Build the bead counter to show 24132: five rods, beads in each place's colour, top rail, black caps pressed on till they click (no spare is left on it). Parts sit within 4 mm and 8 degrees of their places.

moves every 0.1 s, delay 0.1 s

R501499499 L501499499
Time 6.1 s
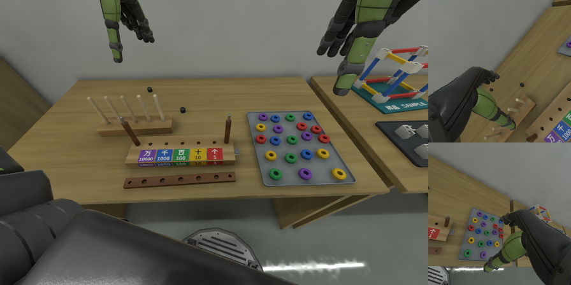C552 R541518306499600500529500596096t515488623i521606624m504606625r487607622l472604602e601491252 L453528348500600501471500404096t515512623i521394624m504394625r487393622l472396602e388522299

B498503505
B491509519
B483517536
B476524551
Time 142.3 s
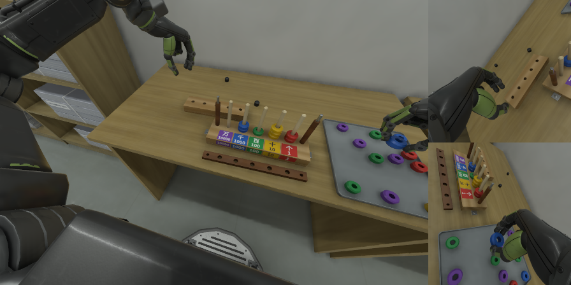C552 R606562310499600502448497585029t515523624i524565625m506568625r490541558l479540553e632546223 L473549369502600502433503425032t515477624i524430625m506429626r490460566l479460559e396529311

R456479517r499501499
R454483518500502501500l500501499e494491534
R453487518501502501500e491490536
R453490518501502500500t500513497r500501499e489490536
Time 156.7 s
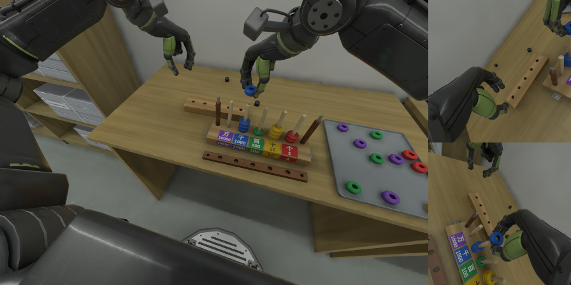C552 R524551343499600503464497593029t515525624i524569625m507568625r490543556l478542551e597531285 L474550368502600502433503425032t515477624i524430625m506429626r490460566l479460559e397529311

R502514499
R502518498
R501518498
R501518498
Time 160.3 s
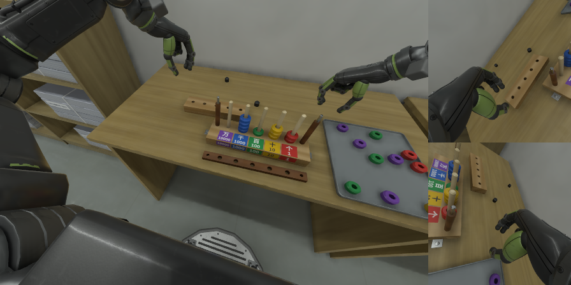C552 R593569349498600502433497575041t515519624i524575625m507575625r490540566l479539560e620549263 L473550368502600502433503425032t515477624i524430625m506429626r490460566l479460559e396529311

R543523503500494500500
R540521503500495500500
R532517502500496499500
R522511501500497499500
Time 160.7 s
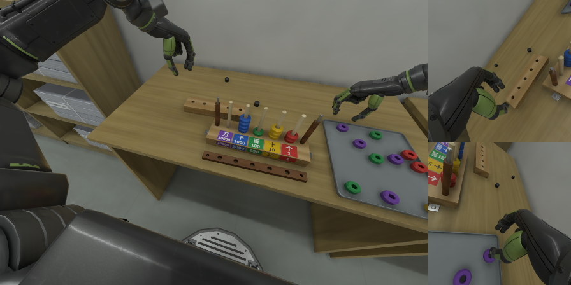C552 R613579351497600502427497568041t515519624i524575625m507575625r490540566l479539560e617551266 L473550368502600502433503425032t515477624i524430625m506429626r490460566l479460559e396529311

R511505500
R503500499
hold
hold
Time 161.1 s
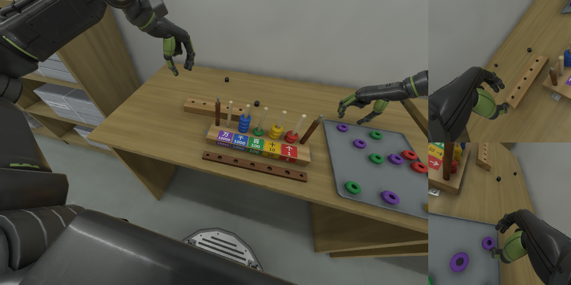C552 R619583351497600501425497566041t515519624i524575625m507575625r490540566l479539560e615551269 L473550368502600502433503425032t515477624i524430625m506429626r490460566l479460559e396529311

L500499499
hold
R499499500
hold
hold
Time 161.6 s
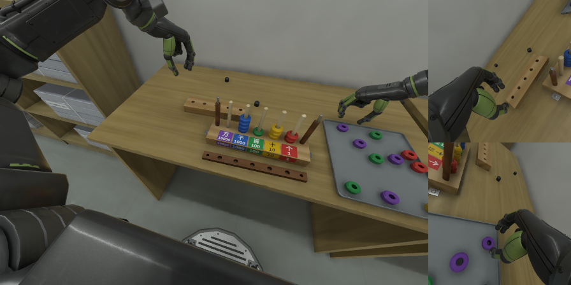C552 R619583351498600501425497566041t515519624i524575625m507575625r490540566l479539560e615551269 L473550368502600502433503425032t515477624i524430625m506429626r490460566l479460559e396529311

hold
R500506498
R500514497
R500519497
R500520498
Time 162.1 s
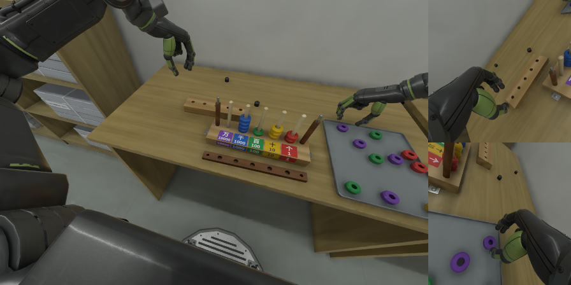C552 R619586351498600501425497566041t515519624i524575625m507575625r490540566l479539560e616553268 L473550368502600502433503425032t515477624i524430625m506429626r490460566l479460559e396529311

R499517498
R499512498t500505500i500495500m500495500
hold
Rt500505500i500495500m500495500
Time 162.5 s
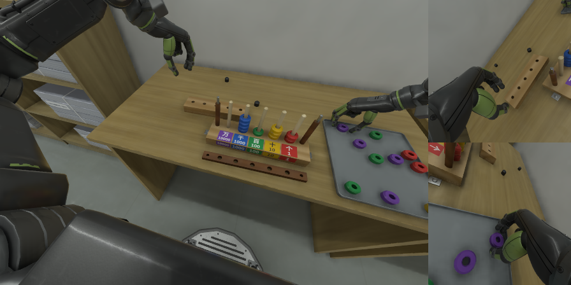C552 R619594351498600501425497566039t515520624i524574625m507574626r490540566l479539560e616557267 L473550368502600502433503425032t515477624i524430625m506429626r490460566l479460559e396529311

Rt500504500i500495500m500494500
Rt500499500i500495500m500499500
Ri500495500
Rt501506499i500499500m500497499
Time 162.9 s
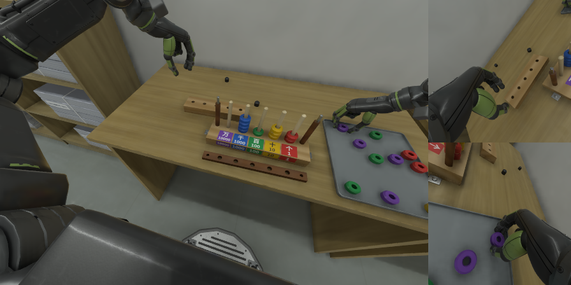C552 R619594351498600502425497566032t515522625i524568626m507569626r490540566l479539560e616557267 L473550368502600502433503425032t515477624i524430625m506429626r490460566l479460559e396529311

R500497499t501512498i499498499m500494498r500500497l500500498
R500487499t501510498i499499499m500496498
R498475500i499497499m499495498r500500497l501500497
R490464500500501500500t501510498i500496499m499494498r500500497e502483498
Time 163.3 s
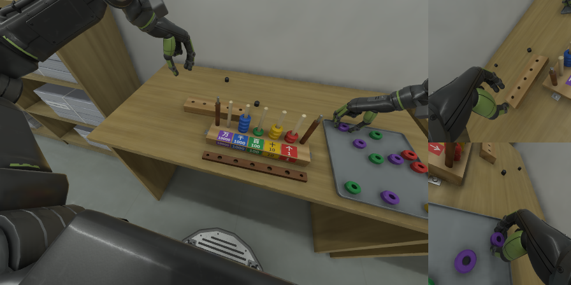C552 R619592351498600501425497566030t515523624i524568625m507569625r490540564l479539558e616556267 L473550368502600502433503425032t515477624i524430625m506429626r490460566l479460559e396529311

R480460499500503500500i500495499r500500497l501501497
R468465498500505500500t500511498r500500497
R457473498501505500500r500500497l500500498
R453478497501506500500m500493498r500501497l500500498
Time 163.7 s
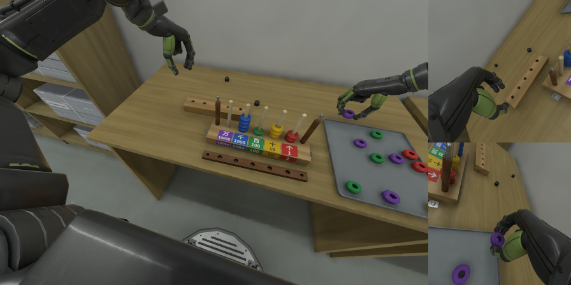C552 R610576351498600502428497569029t515524624i524567625m506569625r490540561l479540555e618549266 L473549368502600502433503425032t515477624i524430625m506429626r490460566l479460559e396528311

R452478497500507500500l500500498
R452478498500508500500t500513497i499495499r500501498l500501498
R451479498500508501500t501514497i499494499m500492498e497489506
R451478497500508501500r499501499l500501499
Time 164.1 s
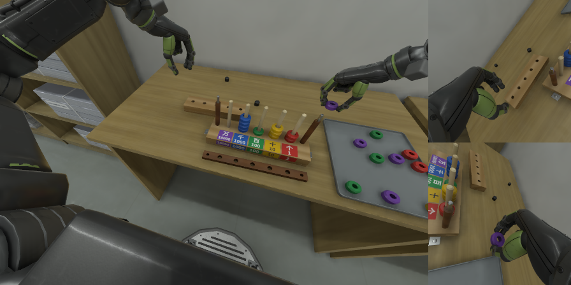C552 R590567350499600502436498576029t515524624i524567625m506569625r491540558l479540552e619548264 L473549368502600502433503425032t515477624i524430625m506429626r490460566l479460559e396528311

R452479497500508500500i499494498l500501499
R452480497500509500500r500501499
R451481497501509501500
R451483497501509501500
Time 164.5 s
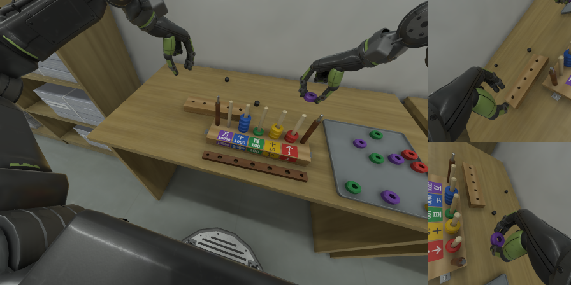C552 R568559349499600502446498584029t515524624i524566625m506569626r490541557l478541551e616543269 L473549368502600502433503425032t515477624i524430625m506429626r490460566l479460559e396529311

R450485497500508501500t500514497r499502499l500501500e482483518
R449487497500508500500
R449490497500508500500
R449492497500507501500
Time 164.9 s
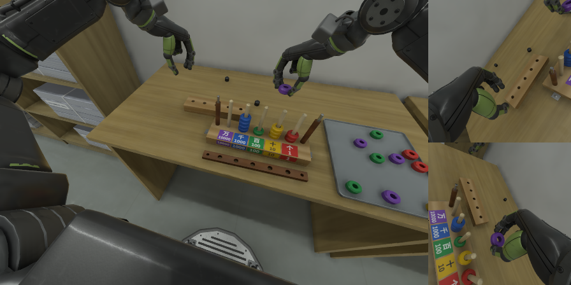C552 R546552348499600502457497590029t515524624i524566625m506569626r490543556l478542551e607535277 L473549368502600502433503425032t515477624i524430625m506429626r490460566l479460559e397528311

R449494496500507500500
R451496496500506500500
R454497497501505501500
R463499497501504501500
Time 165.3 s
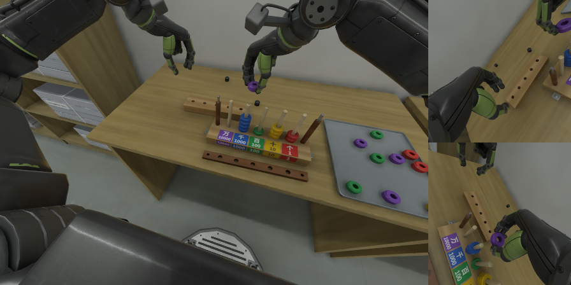C552 R524550347500600502466498594029t515524624i524566625m506569626r490543556l478542551e594530287 L474549368502600502433503425032t515477624i524430625m506429626r490460566l479460559e397528311

R475499497
R488499498500501500500
hold
hold
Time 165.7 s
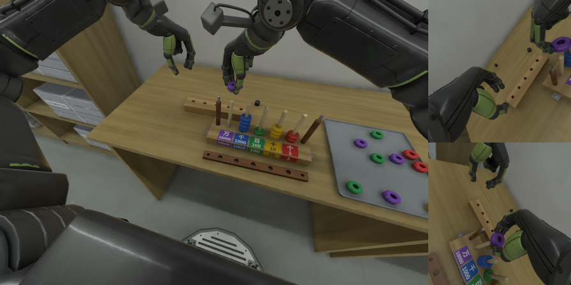C552 R512550347499600503470497595029t515524624i524566625m506569626r490543556l478542551e585527291 L474549368502600502433503425032t515477624i524430625m506429626r490460566l479460559e397528311

hold
hold
hold
hold
R501498498
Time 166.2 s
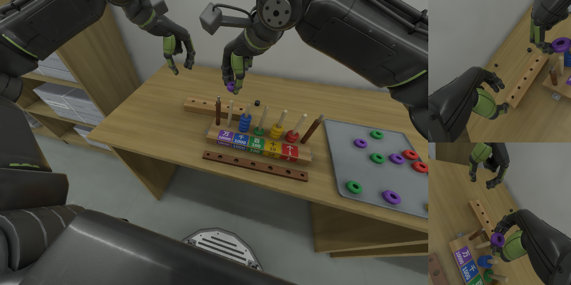C552 R512550347499600503470497595029t515524624i524566625m506569626r490543556l478542551e585527291 L474549368502600502433503425032t515477624i524430625m506429626r490460566l479460559e397528311

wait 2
R501499499
hold
R501503499e501499500
R500511499e502502500
R500516499501500499500
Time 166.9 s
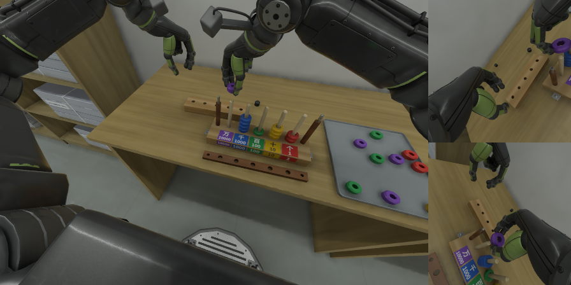C552 R512552347499600503470497595029t515524624i524566625m506569626r490543556l478542551e586528291 L474549368502600502433503425032t515477624i524430625m506429626r490460566l479460559e397529311

R500519498
R500518498
R501520499
R501523498
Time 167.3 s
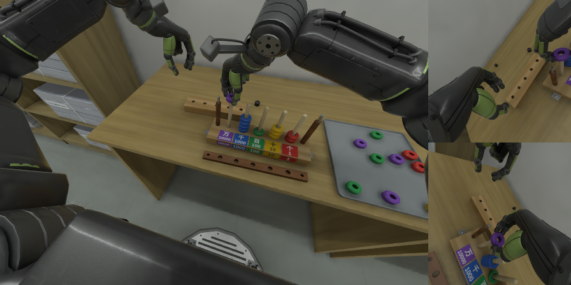C552 R512560347500600503471497596029t515524624i524566625m506569626r490543556l478542551e587531291 L474549368502600502433503425032t515477624i524430625m506429626r490460566l479460559e397528311

R500528498
R500531499
R501533499
R501530498
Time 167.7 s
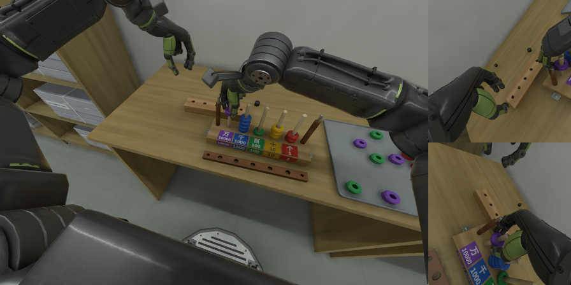C552 R512573347500600503470497595029t515524624i524566625m506569626r490543556l478542551e588538292 L474549368502600502433503425032t515477624i524430625m506429626r490460566l479460559e397528311

R500524498
R500515498t500507499i499497500m500496499
R501506499t501500500i500499500m500499500e500502500
R501501499t500498500i500502500m500502500e500499500
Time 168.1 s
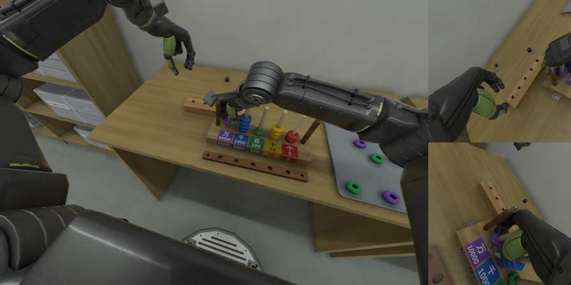C552 R512583346500600503471497596030t515523624i524567625m506569626r490543556l478542551e589545291 L474549368502600502433503425032t515477624i524430625m506429626r490460566l479460559e397528311

Rt500496500i500504500m500504500e500499500
Rt500495500i500507500m500506500r500499502l500499501
Rt500497500i500506500r501496504l501498505
Rt500499500r500499505l500499503
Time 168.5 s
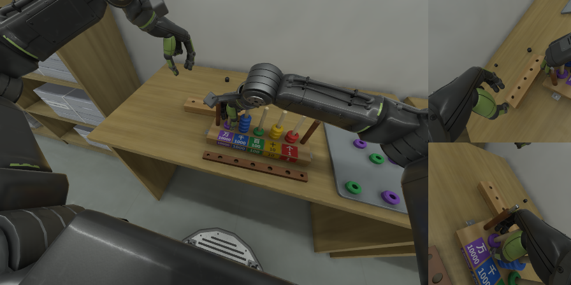C552 R512583347500600503471497596040t515519625i524572625m506574626r490542557l478542552e589545291 L474550368502600502433503425032t515477624i524430625m506429626r490460566l479460559e397529311

Rr500499503l501498505
R500493499m501500499r500501504l501499504
R500482499
R501469499r500501503
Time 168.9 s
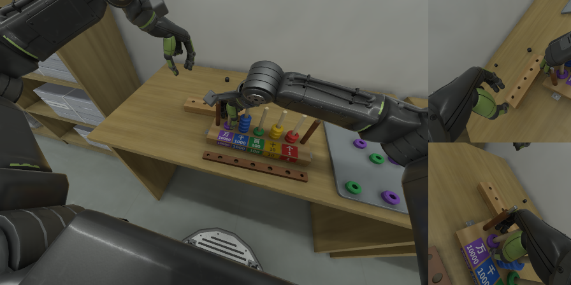C552 R512582347500600503471497596042t515518624i524575625m506575625r490541562l479539558e589544291 L474550368502600502433503425032t515477624i524430625m506429626r490460566l479460559e397529311

R501456499r500500502l500500501
R501449500e495471499
R502447500r500499501e494469498
R511453498r500499501l500500501
